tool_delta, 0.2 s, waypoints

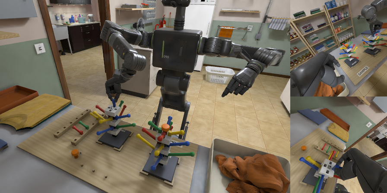R -141 395 645, -3 100 -7, -89 0 46, 0, tips 15 37 124, 16 59 125, 6 44 67, -10 41 59, -20 38 54. L 364 332 607, -42 91 2, 61 26 75, 18, tips 15 -24 124, 16 -70 125, 6 -44 74, -10 -40 66, -22 -39 60. Base. Camera 644, 1 50 86, 100 -2 0

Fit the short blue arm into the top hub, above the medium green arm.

R499501500t506536480i507464479m500500500r500500499l501500500 L500500500500500500499t500500500i500500500m500500500r500500500l501500499 B500500500
